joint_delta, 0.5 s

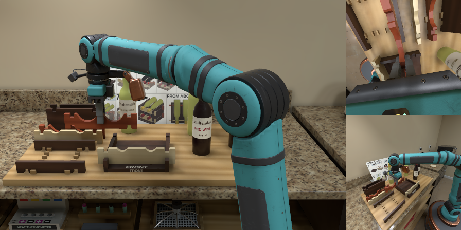R joints -33 7 84 0 88 134, 625 369 1030, 0 1 -100, 98 -19 0, 12. Camera -463 342 1450, 92 -17 -36, -19 -98 0

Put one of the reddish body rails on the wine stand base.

R596452578495472404489
